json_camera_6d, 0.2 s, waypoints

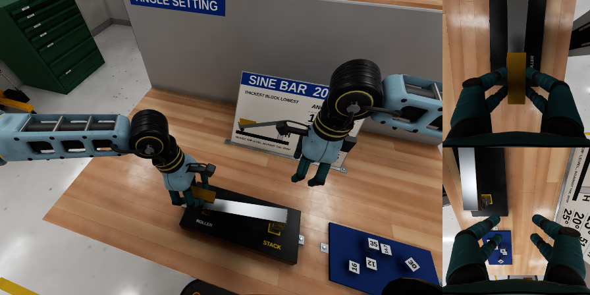R 196 47 475, 0 60 80, 29 -77 57, 50, tips 18 -33 131, 19 33 131, -19 33 131, -19 -33 131. L -63 116 518, 29 64 71, -27 77 -58, 22, tips 19 19 130, 19 -19 131, -19 -19 131, -19 20 131. Base. Camera 1515, 0 -60 -80
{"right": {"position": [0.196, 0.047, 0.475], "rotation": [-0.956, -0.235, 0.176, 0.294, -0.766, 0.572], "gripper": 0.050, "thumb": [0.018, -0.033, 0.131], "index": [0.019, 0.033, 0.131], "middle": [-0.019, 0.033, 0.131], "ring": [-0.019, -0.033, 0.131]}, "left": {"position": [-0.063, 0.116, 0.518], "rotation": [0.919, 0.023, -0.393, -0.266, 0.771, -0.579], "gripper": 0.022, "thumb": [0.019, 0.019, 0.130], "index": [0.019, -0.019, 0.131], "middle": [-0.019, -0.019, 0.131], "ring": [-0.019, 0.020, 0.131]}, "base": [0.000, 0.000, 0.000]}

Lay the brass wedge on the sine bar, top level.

{"right": {"position": [0.196, 0.047, 0.475], "rotation": [-0.956, -0.228, 0.186, 0.294, -0.766, 0.571], "gripper": 0.051, "thumb": [0.018, -0.033, 0.131], "index": [0.019, 0.034, 0.131], "middle": [-0.019, 0.033, 0.131], "ring": [-0.019, -0.033, 0.131]}, "left": {"position": [-0.027, 0.126, 0.518], "rotation": [0.905, 0.018, -0.425, -0.284, 0.770, -0.571], "gripper": 0.008, "thumb": [0.019, 0.005, 0.125], "index": [0.019, 0.002, 0.122], "middle": [-0.019, 0.002, 0.122], "ring": [-0.019, -0.003, 0.121]}, "base": [0.000, -0.001, 0.001]}
